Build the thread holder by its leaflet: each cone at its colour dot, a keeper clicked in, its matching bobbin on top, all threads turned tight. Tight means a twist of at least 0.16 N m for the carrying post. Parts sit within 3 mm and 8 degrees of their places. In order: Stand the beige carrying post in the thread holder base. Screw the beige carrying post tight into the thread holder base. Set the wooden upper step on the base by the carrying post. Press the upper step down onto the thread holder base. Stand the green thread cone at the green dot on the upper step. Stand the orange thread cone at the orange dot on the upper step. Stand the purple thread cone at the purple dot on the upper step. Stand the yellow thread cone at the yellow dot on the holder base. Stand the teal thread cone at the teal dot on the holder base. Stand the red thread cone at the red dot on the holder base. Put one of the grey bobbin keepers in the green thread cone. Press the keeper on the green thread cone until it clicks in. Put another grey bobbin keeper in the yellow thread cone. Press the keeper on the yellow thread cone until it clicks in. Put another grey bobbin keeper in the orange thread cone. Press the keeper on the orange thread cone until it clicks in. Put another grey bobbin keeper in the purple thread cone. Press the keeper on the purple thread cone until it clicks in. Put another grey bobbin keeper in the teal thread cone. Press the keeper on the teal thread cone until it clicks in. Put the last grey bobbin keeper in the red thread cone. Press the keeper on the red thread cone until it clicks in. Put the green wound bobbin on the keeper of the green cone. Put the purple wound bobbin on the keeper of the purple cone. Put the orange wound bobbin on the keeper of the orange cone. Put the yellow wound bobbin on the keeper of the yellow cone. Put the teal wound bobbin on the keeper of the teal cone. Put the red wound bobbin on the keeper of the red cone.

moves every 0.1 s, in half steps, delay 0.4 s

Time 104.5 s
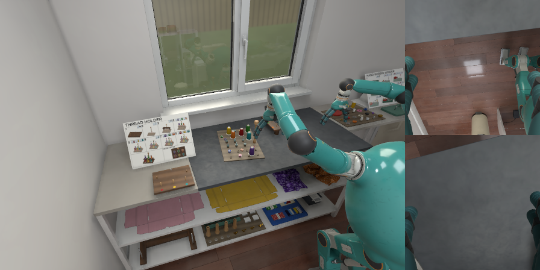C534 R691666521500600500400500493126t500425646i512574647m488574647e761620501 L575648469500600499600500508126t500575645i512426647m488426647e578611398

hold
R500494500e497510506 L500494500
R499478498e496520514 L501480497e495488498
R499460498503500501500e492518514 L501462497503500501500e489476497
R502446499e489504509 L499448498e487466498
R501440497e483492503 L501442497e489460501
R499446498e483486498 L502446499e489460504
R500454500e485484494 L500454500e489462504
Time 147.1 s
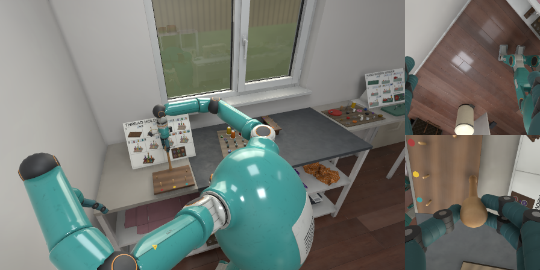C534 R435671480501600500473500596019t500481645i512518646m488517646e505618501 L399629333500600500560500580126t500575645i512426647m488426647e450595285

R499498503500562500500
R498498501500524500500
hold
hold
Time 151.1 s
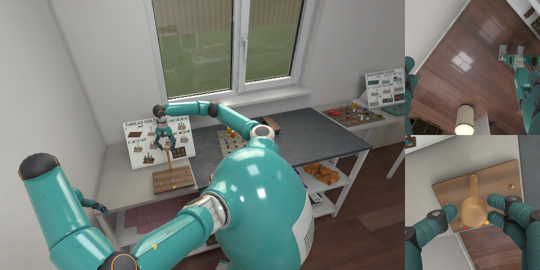C534 R434671480500600499600500501035t500473646i512525647m488525647e505625502 L399629333500600500560500580126t500575645i512426647m488426647e450595285

R500500500500520500500t500505500i500495500m500495500
R500500500500542500500t500505500i500495500m500495500
R500500500500566500500t500500499i500495500m500495500
R500500500500586500500t500509497i500494498m500493498
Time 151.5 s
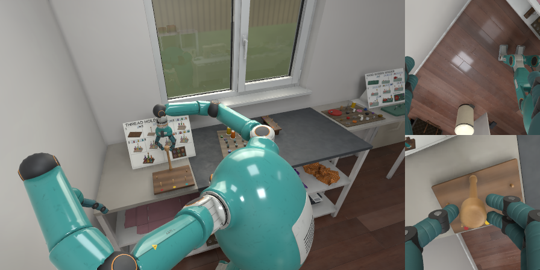C534 R434671480500600499600500497029t500476646i512522647m488523647e505625502 L399629333500600500560500580126t500575645i512426647m488426647e450595285

R500500500500600500500t500520492i500487495m500486494e503492501
R500500500500606500500t500527487i500482492m500480491
R502500499500606500500
R502500499498606501500t500526488i500481492m500479492
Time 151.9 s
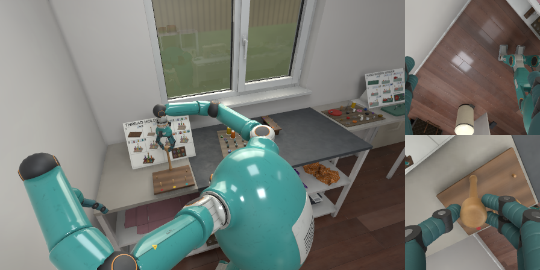C534 R434671480499600500594500467023t500479646i512518647m488519647e505625502 L399629333500600500560500580126t500575645i512426647m488426647e450595285

R499498498498606501500m500479491e502492499
R499498498500606500500
R499500498500606500500
R499500498500606500500e499492498
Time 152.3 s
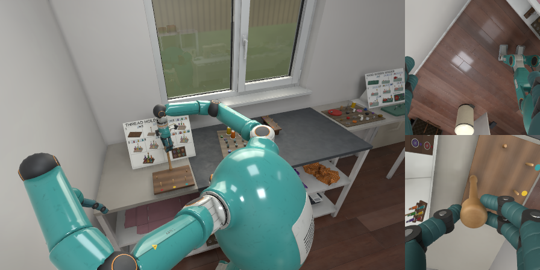C534 R434671480499600501546501411019t500481645i512517646m488518646e505624502 L399629333500600500560500580126t500575645i512426647m488426647e450595285

R500498500500606500500
R500498500500606500500
R500498500500606500500
R498500501498606501500e499492498
